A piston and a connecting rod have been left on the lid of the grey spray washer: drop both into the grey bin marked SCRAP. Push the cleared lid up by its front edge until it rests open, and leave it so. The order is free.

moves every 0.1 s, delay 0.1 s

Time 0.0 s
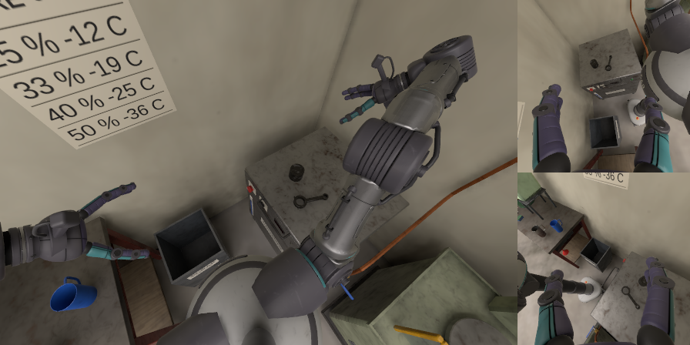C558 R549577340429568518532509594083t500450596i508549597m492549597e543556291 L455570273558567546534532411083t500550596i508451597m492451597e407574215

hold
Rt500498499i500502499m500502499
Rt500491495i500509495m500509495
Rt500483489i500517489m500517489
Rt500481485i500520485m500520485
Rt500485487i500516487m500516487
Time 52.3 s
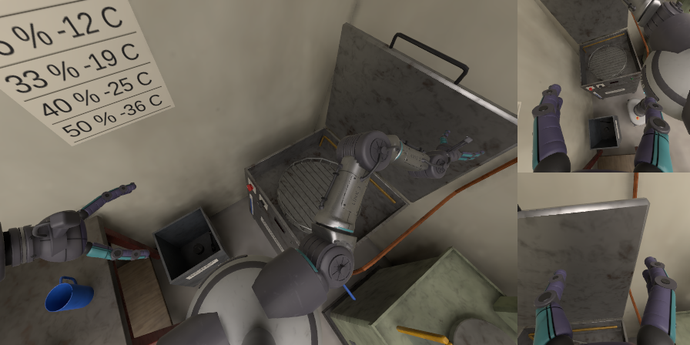C558 R644612342586507551551501414083t500452596i508549597m492548597e557588316 L455571273558568546534531411083t500550596i508451597m492451597e407574214

R489505495
R495503497
hold
hold
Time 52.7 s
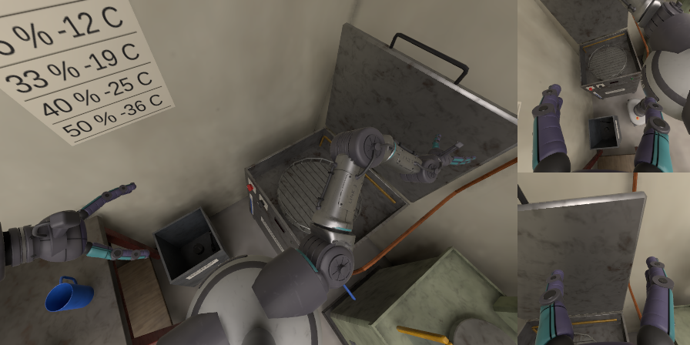C558 R640614340586509551551501414083t500450596i508549597m492550597e553586317 L455571273558567546534532411083t500550596i508451597m492451597e407574214

hold
hold
hold
hold
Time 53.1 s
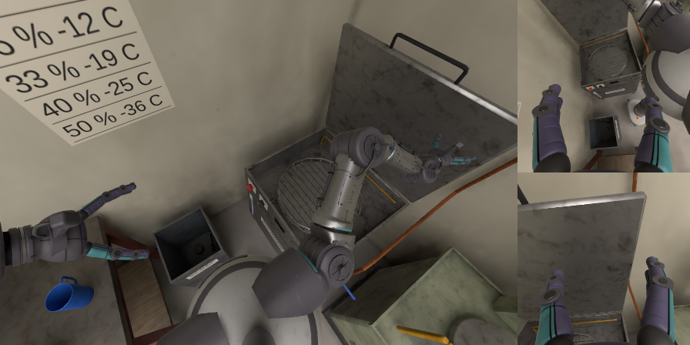C558 R640614340586509551551501414083t500450596i508549597m492550597e553586317 L455571273558567546534532411083t500550596i508451597m492451597e407574215

hold
hold
hold
hold
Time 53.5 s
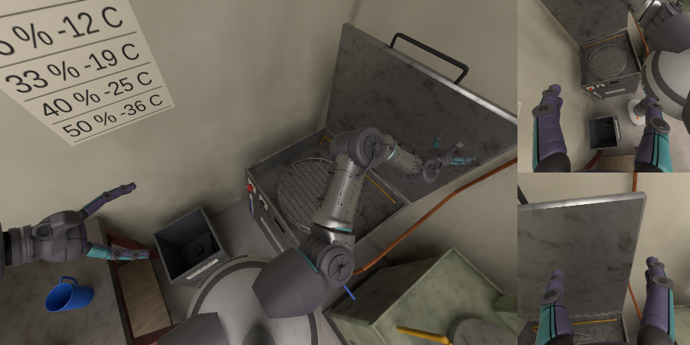C558 R640614340586509551551501414083t500450596i508549597m492550597e553586317 L455571273558567546534532411083t500550596i508451597m492451597e407574214

done
